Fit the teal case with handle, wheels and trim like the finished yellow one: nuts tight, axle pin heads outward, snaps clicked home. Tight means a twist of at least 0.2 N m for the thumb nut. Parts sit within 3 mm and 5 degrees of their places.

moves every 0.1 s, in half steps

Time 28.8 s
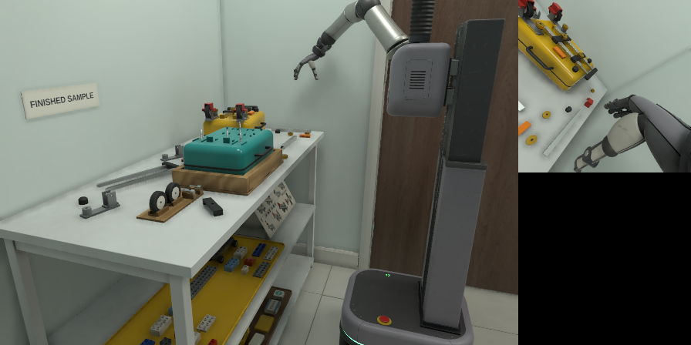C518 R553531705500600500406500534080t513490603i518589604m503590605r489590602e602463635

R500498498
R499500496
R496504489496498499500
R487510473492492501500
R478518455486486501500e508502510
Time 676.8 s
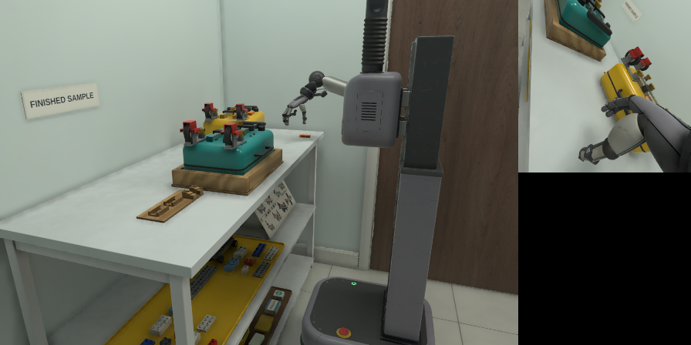C518 R538574656499600499402499478066t513500605i520578606m505579606r491534555e626552641

R566538652500576498500
R560536639502570498500
R552528617502558498500
R541522591502546498500
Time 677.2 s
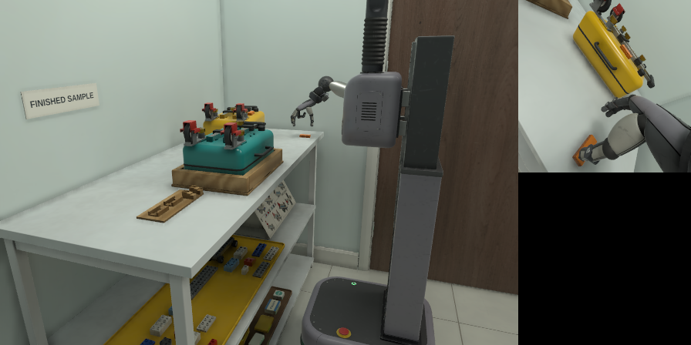C518 R548580678499600499401500517066t513500605i520578606m505579606r491534555e631555637

R525512562502530498500
R512506533
R504502513502506498500
hold
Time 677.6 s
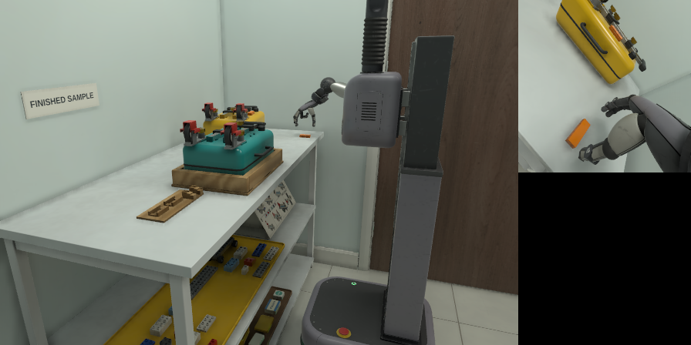C518 R551582684500600500404500526066t513500605i520578606m505579606r491534555e632555637

hold
hold
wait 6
R499514496500502500500
R497532491e503514492
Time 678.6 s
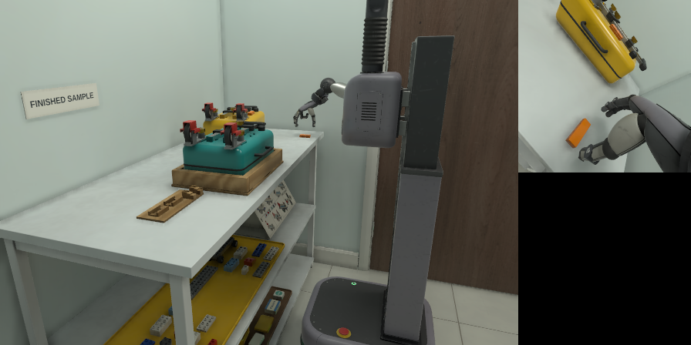C518 R550583684500600500404500527066t513500605i520578606m505579606r491534555e632555637

R497546491
R497550491500502500500t500503500i500497500m500496500
R499548496t500504500i500496500
R499540496t500504500i500496500m500495500
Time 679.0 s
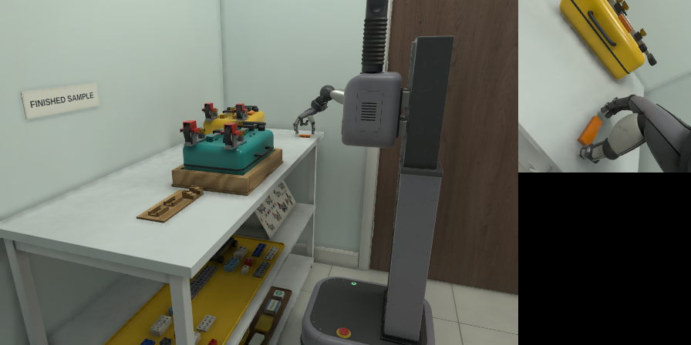C518 R550590683500600500404500528061t513502605i520576605m505576606r491534555e633557636

R500526498t500504500i500496500m500495500
Rt500504500i500496500m500495500
Rt500504500i500496500m500495500
Rt500504500i500496500m500495500
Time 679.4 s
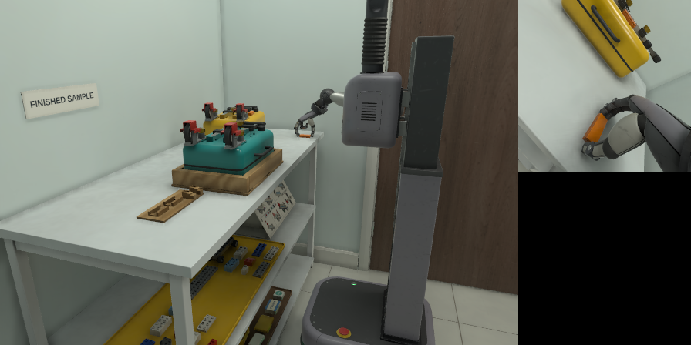C518 R550594683500600500404500528050t513507605i520570605m505569606r491534555e633558635

Rt500504500i500495500m500494500
Rt500499500i500495500m500499500
Ri500495500
Rt500505500i500499500m500497499
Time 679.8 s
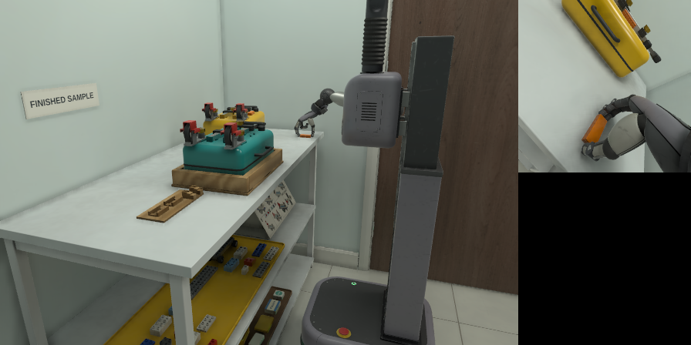C518 R550594683500600500404500528048t513506605i520566606m505567606r491534555e633558635

Rt500513499i500497499m500494498r500500498
Rt501519498i499494499m500491498
Rt501518498i499493499r500500498
Rt501519498i499491499m500490498r500500498
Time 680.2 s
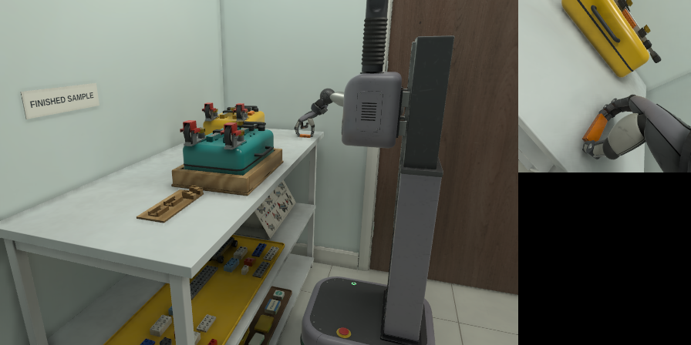C518 R550594683500600500404500528045t513509605i520567605m505566605r491534553e633558635

Rr500500498
Rr500500498
Rr500500498
hold
Rt501519497r500501498
hold
R498496498
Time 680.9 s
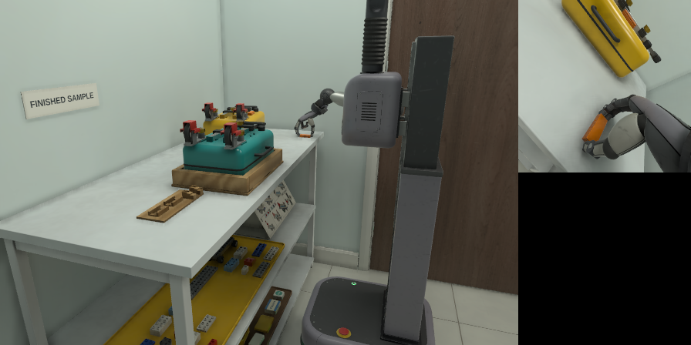C518 R550594683500600500404500528045t513509605i520566605m506566605r491535549e633558635

R497480495500498500500m499490498r500501498
R494462489
R488454476500492500500
R482454456500486500500
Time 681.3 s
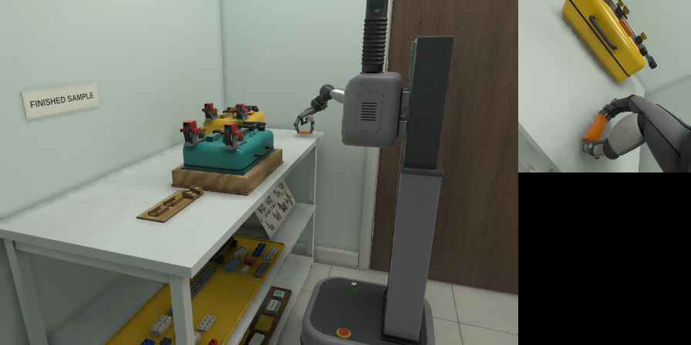C518 R549588680500600500403500525045t513509605i520566605m505566605r491536547e633557636

R467454423500474500500e495500503
R453452390500464500500e493498507
R443448366500458500500e485492514
R439446355500454500500e476482522
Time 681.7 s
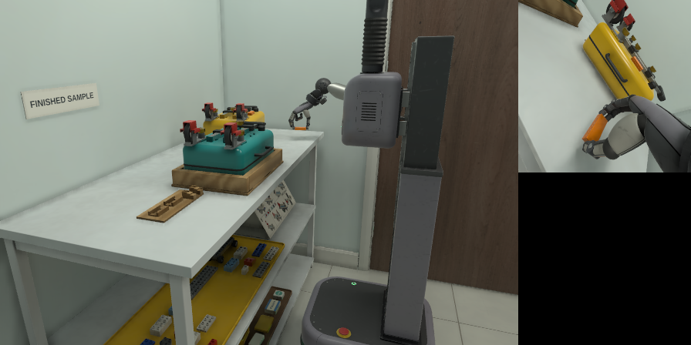C518 R542580663500600500400500506045t513509605i520566605m505566605r491536547e632556637

R438446351500452500500
R438446349500450500500
R438446349500450500500
R436444348500452498500
